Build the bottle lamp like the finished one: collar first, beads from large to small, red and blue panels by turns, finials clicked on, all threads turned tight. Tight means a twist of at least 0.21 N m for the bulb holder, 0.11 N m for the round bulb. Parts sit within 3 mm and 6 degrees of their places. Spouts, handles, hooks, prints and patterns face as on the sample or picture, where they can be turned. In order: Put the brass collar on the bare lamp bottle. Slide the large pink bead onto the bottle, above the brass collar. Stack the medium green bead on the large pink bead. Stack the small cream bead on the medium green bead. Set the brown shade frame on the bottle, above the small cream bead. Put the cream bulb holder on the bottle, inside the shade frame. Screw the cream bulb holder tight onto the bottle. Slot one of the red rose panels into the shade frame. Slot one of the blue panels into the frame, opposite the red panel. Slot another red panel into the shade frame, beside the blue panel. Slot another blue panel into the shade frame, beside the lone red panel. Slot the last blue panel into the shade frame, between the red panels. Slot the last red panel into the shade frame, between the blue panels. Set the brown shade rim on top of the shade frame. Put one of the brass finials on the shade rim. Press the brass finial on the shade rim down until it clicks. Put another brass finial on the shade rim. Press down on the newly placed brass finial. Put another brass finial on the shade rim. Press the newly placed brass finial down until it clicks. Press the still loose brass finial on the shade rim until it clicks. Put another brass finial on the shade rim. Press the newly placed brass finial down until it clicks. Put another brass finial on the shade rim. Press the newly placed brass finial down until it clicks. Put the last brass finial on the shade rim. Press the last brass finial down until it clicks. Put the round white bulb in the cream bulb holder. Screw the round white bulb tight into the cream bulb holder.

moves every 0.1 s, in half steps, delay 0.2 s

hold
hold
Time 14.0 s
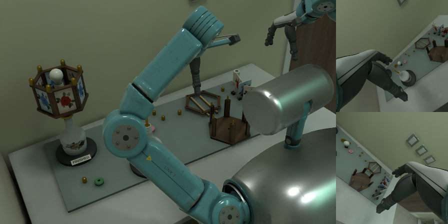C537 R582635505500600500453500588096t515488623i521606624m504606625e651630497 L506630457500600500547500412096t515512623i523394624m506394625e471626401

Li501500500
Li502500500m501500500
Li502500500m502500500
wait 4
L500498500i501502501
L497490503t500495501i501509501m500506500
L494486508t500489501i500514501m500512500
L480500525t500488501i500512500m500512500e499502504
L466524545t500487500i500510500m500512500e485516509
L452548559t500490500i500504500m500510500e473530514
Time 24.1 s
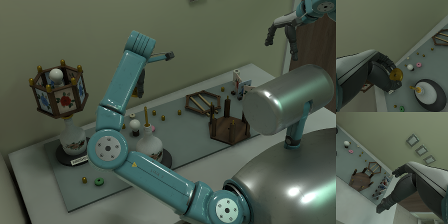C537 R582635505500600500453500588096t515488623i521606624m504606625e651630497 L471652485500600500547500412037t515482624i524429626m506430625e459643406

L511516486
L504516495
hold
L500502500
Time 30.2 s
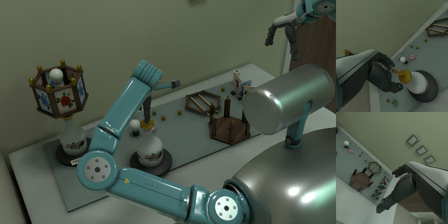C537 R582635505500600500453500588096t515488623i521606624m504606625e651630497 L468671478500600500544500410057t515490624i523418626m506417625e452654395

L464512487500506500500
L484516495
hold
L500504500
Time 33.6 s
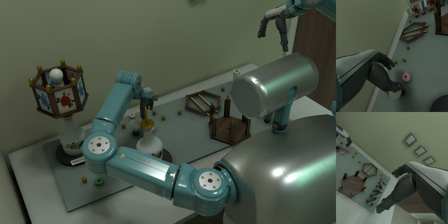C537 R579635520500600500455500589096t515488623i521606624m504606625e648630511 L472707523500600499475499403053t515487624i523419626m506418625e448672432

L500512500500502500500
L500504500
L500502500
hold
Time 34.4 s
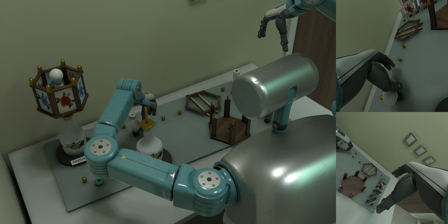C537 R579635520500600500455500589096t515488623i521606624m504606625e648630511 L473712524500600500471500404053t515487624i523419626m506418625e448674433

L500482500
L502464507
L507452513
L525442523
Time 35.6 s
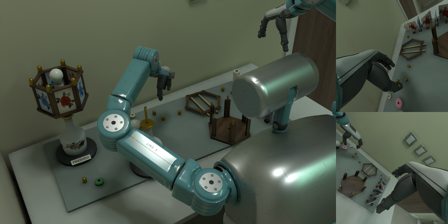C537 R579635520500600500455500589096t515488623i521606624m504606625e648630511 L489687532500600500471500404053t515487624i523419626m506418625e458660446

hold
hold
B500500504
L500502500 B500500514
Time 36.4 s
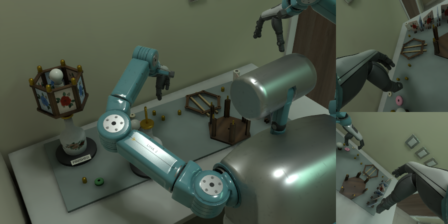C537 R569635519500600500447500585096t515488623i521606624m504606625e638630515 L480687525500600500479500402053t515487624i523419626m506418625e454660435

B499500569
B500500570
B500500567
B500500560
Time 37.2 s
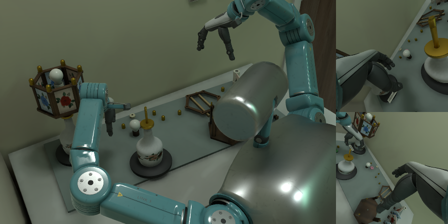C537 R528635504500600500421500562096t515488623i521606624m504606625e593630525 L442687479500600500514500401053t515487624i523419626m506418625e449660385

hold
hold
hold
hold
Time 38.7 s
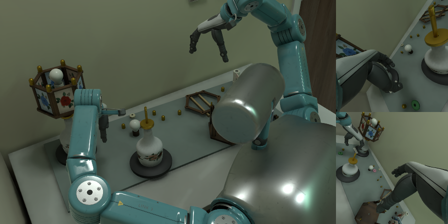C537 R526635503500600500420500560096t515488623i523606624m506606625e592630525 L440687476500600500516500401053t515487624i523419626m506418625e449660384

R471496510500502500500t500511501i501486501m500488500
R450520521t500513500i501489500m500488500
R435550527500504500500t500512500i500489500m501488500
R429570530500506500500t500512500i500496500m501488500
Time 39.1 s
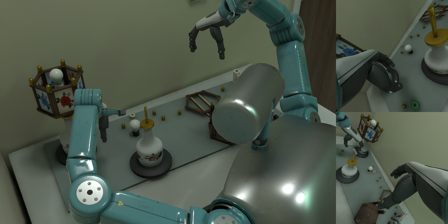C537 R520635505500600500421500561076t515500624i524590626m506594625e588630524 L440687476500600500516500401053t515487624i523419626m506418625e449660384

R428582529500506500500t500506500i500496500m500495500
R428586529500506500500t500504500i500497500m500496500e471530517
R430588529502506501500t500509499i500494499m500495499e470530514
R432588527502506501500t500501500i500499500m500498500e467534515
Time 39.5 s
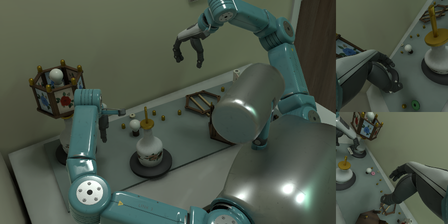C537 R507649511501600500423501564058t515510624i524584626m507584625e581636528 L440687476500600500516500401053t515487624i523419626m506418625e449660384

R432590527499506502500t500508500i500496500m500495500e463538514
R435588527499506502500t500497500i500501500m500501500e461536510
R436590528t500497500e459534506
R436592525502504501500
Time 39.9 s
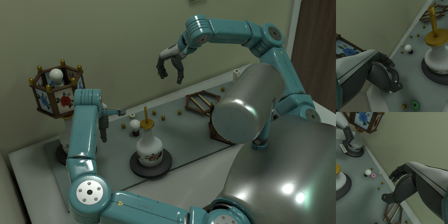C537 R493668517500600500426501567047t515517624i524579625m507579625e573643531 L440688476500600500516500401053t515487624i523419626m506418625e449660384

R439592525502506501500
R439594525500506500500
R441596525499506502500
R447596521500506503500
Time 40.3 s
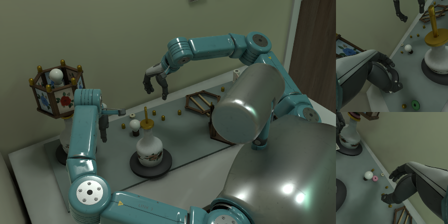C537 R478689523501600500429501570053t515513624i524581625m507581625e563652531 L440687476500600500516500401053t515487624i523419626m506418625e449660384

R459586516502504501500e468534495
R471574510502504501500
R484552507
R495532503
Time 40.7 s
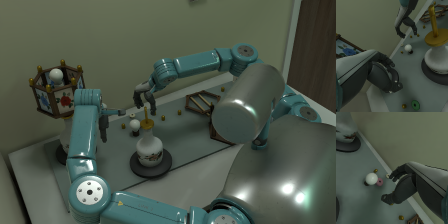C537 R469708526500600500431500573054t515512624i524581625m507581625e556660530 L440687476500600500516500401053t515487624i523419626m506418625e449660384

R499514502
R500506500
hold
hold
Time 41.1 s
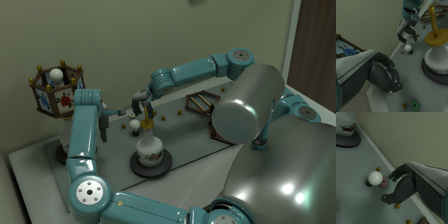C537 R468712527500600500432500573054t515512624i524581625m507581625e555662531 L440687476500600500516500401053t515487624i523419626m506418625e449660384

hold
R500496500500498500500
R499492502500494500500
R495490503500488500500
R489492507500484500500
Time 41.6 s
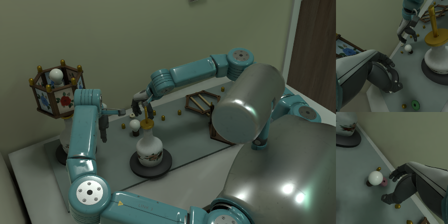C537 R468712527500600500430500572054t515512624i524581625m507581625e556662531 L440687476500600500516500401053t515487624i523419626m506418625e449660384

R484496510500478500500
R480496512500472500500
R479498514500470500500
R477502515500470500500
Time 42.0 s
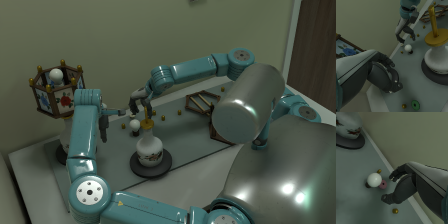C537 R465710529500600500420500560054t515512624i524581625m507581625e556664531 L440687476500600500516500401053t515487624i523419626m506418625e449660384

R480506512500474500500
R485506509499480502500
R492508504500486500500
R497508503500492500500
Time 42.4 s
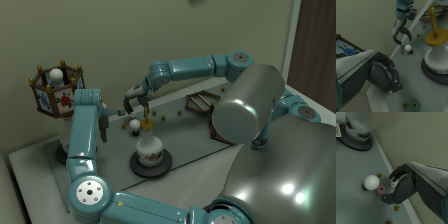C537 R461711531500600500410500544054t515512624i524581625m507581625e555666531 L440687476500600500516500401053t515487624i523419626m506418625e449660384

R498506499
hold
hold
hold
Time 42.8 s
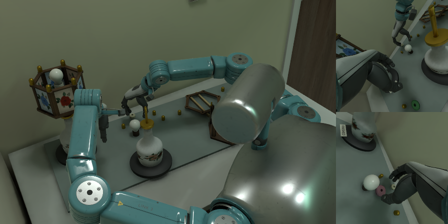C537 R460712532500600500409500540054t515512624i524581625m507581625e555667532 L440687476500600500516500401053t515487624i523419626m506418625e449660384

hold
R500506500
R500516500
R503530500e503504503
R503538500e505510504
R500540500
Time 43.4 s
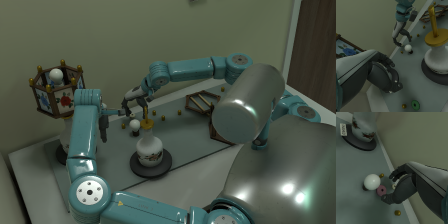C537 R460716532500600500409500541054t515512624i524581625m507581625e555668532 L440687476500600500516500401053t515487624i523419626m506418625e449660384

R500540500
R500530500
R500520500
hold
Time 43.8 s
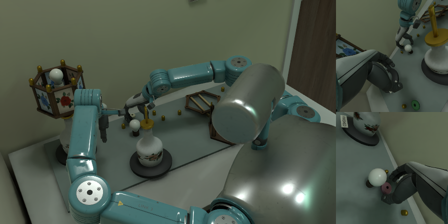C537 R461723532500600500409500541054t515512624i524581625m507581625e555672532 L440688476500600500516500401053t515487624i523419626m506418625e449660384

hold
R500500500
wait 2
Rt500506500i500495500m500495500
hold
Ri500495500m500495500
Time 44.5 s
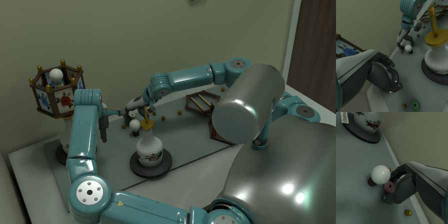C537 R460725532500600500409500541053t515513624i524581625m507581625e555673532 L440687476500600500516500401053t515487624i523419626m506418625e449660384

Rt500504500i500495500m500496500
Rt500504500i500495500m500496500
Ri500495500m500496500
Rt500504500i500496500m500496500
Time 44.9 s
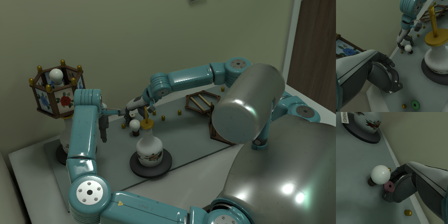C537 R460725532500600500409500541039t515520624i524573625m507574625e555673532 L440687476500600500516500401053t515487624i523419626m506418625e449660384

Rt500504500i500496500m500496500
Rt500504500i500495500m500496500
Rt500499500i500501500m500499500
Rt500506499i499498500m500499500
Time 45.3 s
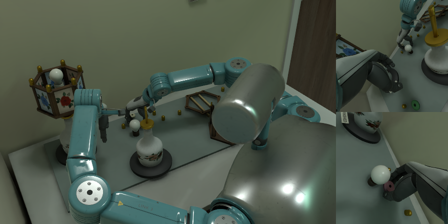C537 R460725532500600500409500541032t515522625i524569626m507570625e555673532 L440687476500600500516500401053t515487624i523419626m506418625e449660384

Rt501512498i499496499m500497499
Rt501516496i499493498m500494498
Rt501514497
Rt501514497i499491498m499492498
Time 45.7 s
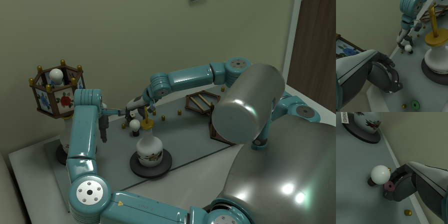C537 R460725532500600500409500541031t515524624i524569626m507570625e555672532 L440687476500600500516500401053t515487624i523419626m506418625e449660384

hold
hold
hold
R500494500
R500484500
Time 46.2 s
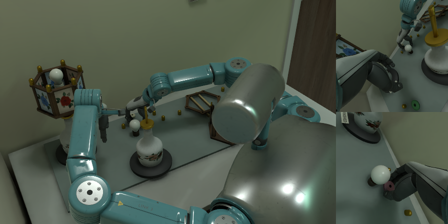C537 R460725532500600500409500541030t515524624i524568625m506569625e555673532 L440687476500600500516500401053t515487624i523419626m506418625e449660384

R502470501
R502456504
R505438507500498500500
R507426503500496500500e507462498
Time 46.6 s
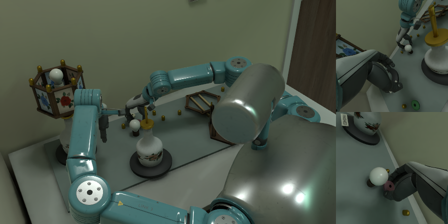C537 R461719532500600500409500541030t515524624i524568625m506569625e556670532 L440687476500600500516500401053t515487624i523419626m506418625e449660384

R517418483e513454497
R524418455500496500500e515454497
R526422433500496500500
R524428426498496499500
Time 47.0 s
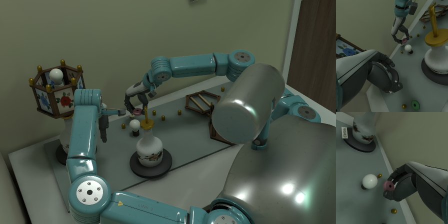C537 R463705530500600500408500539030t515524624i524568625m506569625e558662532 L440687476500600500516500401053t515487624i523419626m506418625e450660384

R521430424500496497500
R519428423500496500500
R519428423500496500500e496452476 Le500498500
R519426425500494500500
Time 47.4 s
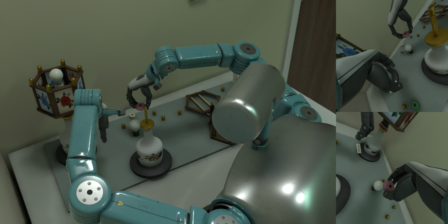C537 R468689514500600500407500536030t515524624i524568625m506569625e559653529 L440688476500600500516500401053t515487624i523419626m506418625e450660384

R517424426
R515422427498496499500
R514422432498496499500
R515422435500496500500e491450457
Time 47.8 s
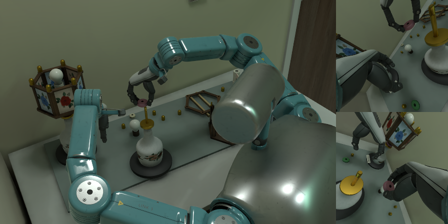C537 R472671496500600500405500533030t515524624i524568625m506569625e557643523 L440687476500600500516500401053t515487624i523419626m506418625e450660384

R512426440500496500500
R510434449500496500500
R506456461
R504476473500498500500
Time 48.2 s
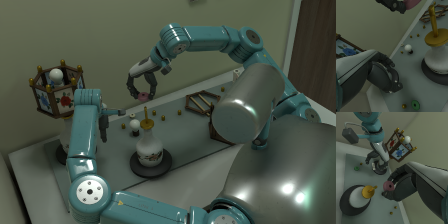C537 R475656484500600500405500530030t515524624i524568625m506569625e555634514 L440687476500600500516500401053t515487624i523419626m506418625e450660384

R503496484
R502508494
hold
R499504502
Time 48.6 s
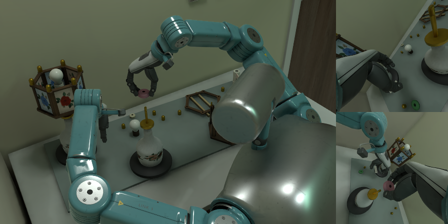C537 R475653480500600500404500529030t515524624i524568625m506569625e554633512 L440687476500600500516500401053t515487624i523419626m506418625e450660384

hold
hold
Rt500515496
hold
hold
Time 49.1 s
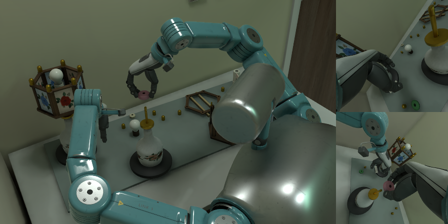C537 R475654480500600500404500529030t515524624i524568625m506569625e554633512 L440687476500600500516500401053t515487624i523419626m506418625e450660384

R501508498
R501518498
R501528498
R500534500
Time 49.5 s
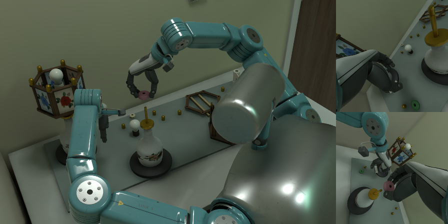C537 R475656480500600500404500529030t514524624i524568625m506569625e554634513 L440687476500600500516500401053t515487624i523419626m506418625e450660384

R500534500
R501528498501500498500
R501522498
R500516500
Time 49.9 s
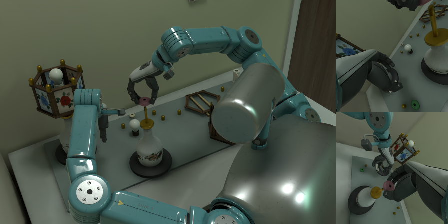C537 R476662480500600500404500529030t514524624i524568625m506569625e554636516 L440687476500600500516500401053t515487624i523419626m506418625e450660384

R499510502
hold
hold
hold
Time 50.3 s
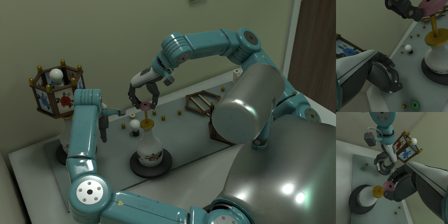C537 R475665480501600501404500529030t514524624i524568625m506569625e554637516 L440687476500600500516500401053t515487624i523419626m506418625e450660384

R500506500
R500512500e506498502
R500516500
R500512500t502515497m500493497
R500508500
